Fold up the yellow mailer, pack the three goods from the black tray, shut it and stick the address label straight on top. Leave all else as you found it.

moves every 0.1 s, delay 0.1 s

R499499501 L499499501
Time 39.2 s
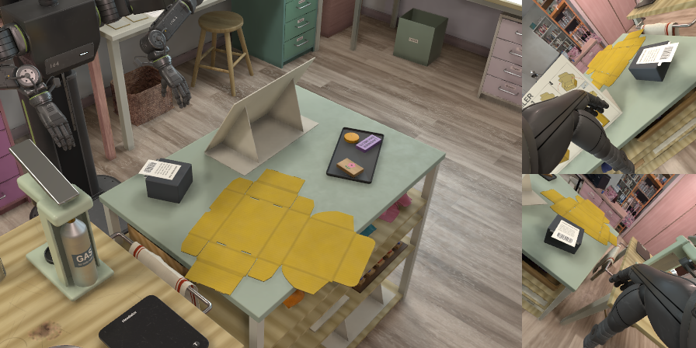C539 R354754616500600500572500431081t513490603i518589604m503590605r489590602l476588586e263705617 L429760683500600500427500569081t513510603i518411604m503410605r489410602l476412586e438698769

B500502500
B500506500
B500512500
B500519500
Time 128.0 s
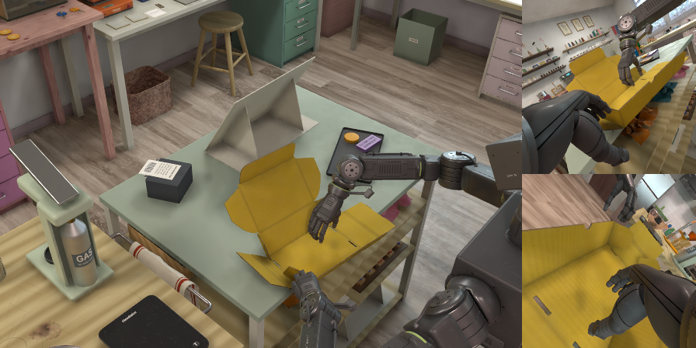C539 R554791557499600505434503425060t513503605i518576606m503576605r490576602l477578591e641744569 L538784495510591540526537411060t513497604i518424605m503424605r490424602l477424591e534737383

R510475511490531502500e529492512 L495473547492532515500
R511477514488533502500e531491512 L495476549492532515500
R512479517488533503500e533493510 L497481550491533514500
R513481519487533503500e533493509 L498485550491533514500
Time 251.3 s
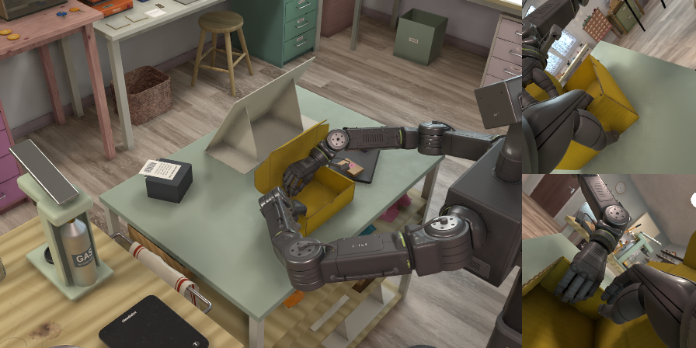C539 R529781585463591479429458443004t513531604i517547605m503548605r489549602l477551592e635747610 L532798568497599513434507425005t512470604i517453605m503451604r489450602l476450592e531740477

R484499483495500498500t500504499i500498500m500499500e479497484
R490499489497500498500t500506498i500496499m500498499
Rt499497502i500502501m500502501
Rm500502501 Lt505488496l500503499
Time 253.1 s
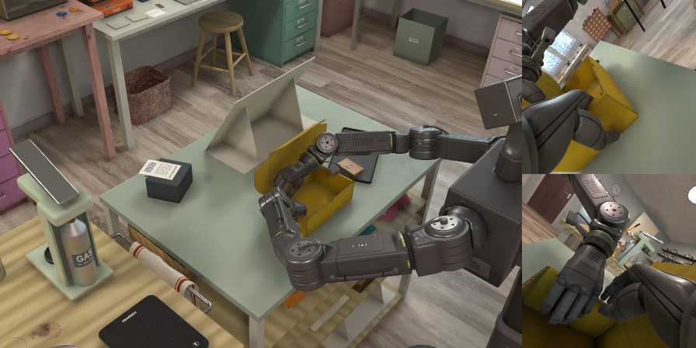C539 R523781580466590474429457445006t512530605i518548605m503549605r489549602l477551592e627746604 L532798568497599513434507425005t513470604i517453605m503451604r489451602l477451592e531740477

R501508500
R502509500
R502512501
R501514501
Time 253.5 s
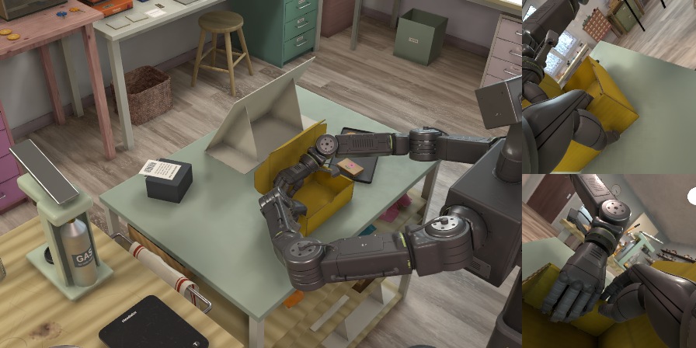C539 R523782580465590474429456445006t512530605i518548606m503550605r489549602l477551592e627747604 L532798568497599513434507425005t512470604i517453605m503451604r489451602l476451592e531740477

R501515501m500498501 Lt504489496r500500501l501502500
R501516501m500497501
Ri500498499
Rm500496501 Lr500503499l501503499
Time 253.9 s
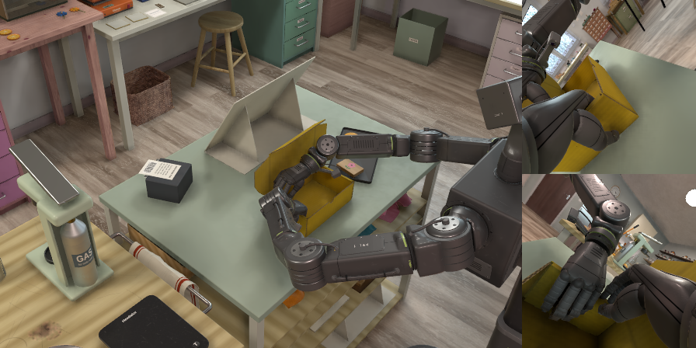C539 R524783580464589473430455445008t512530605i518551606m503551605r489549602l477551592e627748603 L532798568496599513434507425005t512470604i517453605m503451604r489450603l477451592e532740477

Ri500497499m500495501
Ri499496499m500494501
Ri499495499
Rm500493501
Ri500495499m500493501
Ri500494498m500492501
Lt504491498i500506498r501501500l501502499
R500511500 Lt501497499i500502499m500501500r500501500l500501500
R500506500i500495498m501492500 Lt500501500i500499500m500499500r500499500l500499500
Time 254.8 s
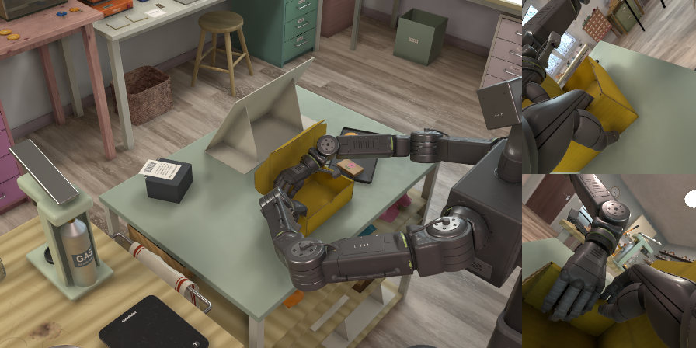C539 R524783580463589473430454445007t512530605i518549606m503550605r489549602l477551592e627749603 L532798568496599513434507425005t512470603i518453605m503451604r489451602l477451592e532740477

R499502500 L500503499t500501500i500499500m500498500l500499500
R499497499i500499499 L500500499t500502500i500498500m500497500r500497500l500498500
R501493500i500503501 L500495499499500499500t500502500i500498500m500497500r500497500l500497500
R504490501i500504502m500494498 L501491500t500506500i500492500m500494500r500493500l500493500
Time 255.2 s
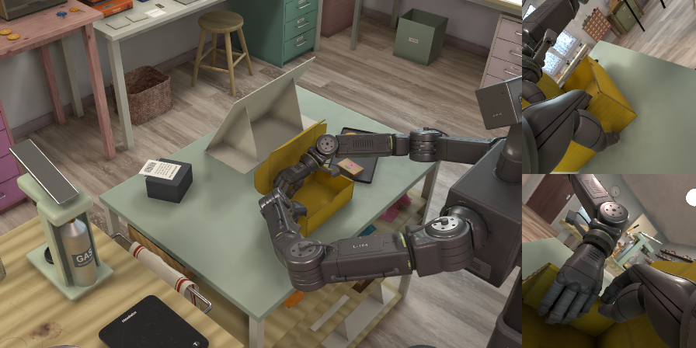C539 R523782580464590473429456445003t512530605i518544604m504548607r489549602l477551592e627748603 L532799568497599512434507425009t512471604i518451605m503449604r489450602l477450592e532740477

R506489501m499497498 L502489500t501507501i500490500m500494501r500492500l500489500
R506490501m499504500 L502490499499500500500i500493500m500495501l500492500
Rm499506501 L502493499m500497501
R502497500 Lt500502500
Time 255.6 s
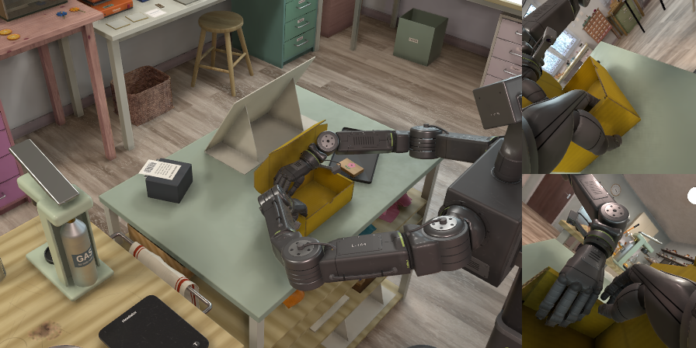C539 R524779581466590474429457445003t512530605i518549606m503543605r489549602l477551592e628746605 L532796568498599512434507425023t512478604i518442605m503443605r489442602l477440592e531739476

Rm500503500
hold
hold
hold
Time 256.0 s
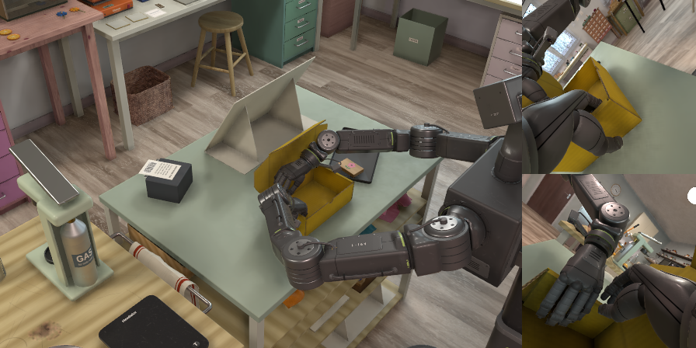C539 R524779581466590474429457445006t512530605i518549606m503549605r489549602l477551592e628746605 L532796568498599511434507425026t512480604i518441605m503442605r489441602l477439592e531739476

hold
hold
R502499499 L502500499
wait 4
R513497508503500500500t500495500i500505500m500504500r500504500l500504500
R524494516506499500500t500490500i500510500m500510500r500510500l500510500e520492520 L501498500
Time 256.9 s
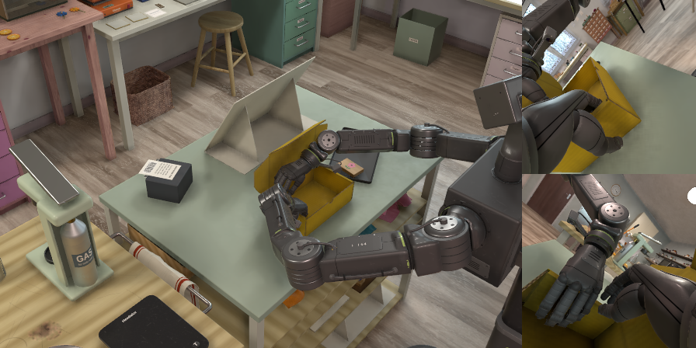C539 R524779581466590474429457445006t512530605i518549606m503549605r489549602l477551592e628746606 L532796568498599511434507425026t512480604i518441605m503442605r489441602l477439592e531739476

R532492523508499500500t501485500i500515500m500512500r500515500l500511501 L501493500
R535492525508499499500t501482500i500517500m500514500r500518500l499516500 L502486500
R537493529508500499500t500481499i500518499m500515500r501513501l500515500 L501474500
R539494534507501499500t500481500i500518500m500517501r500517500l500516498 L501464499
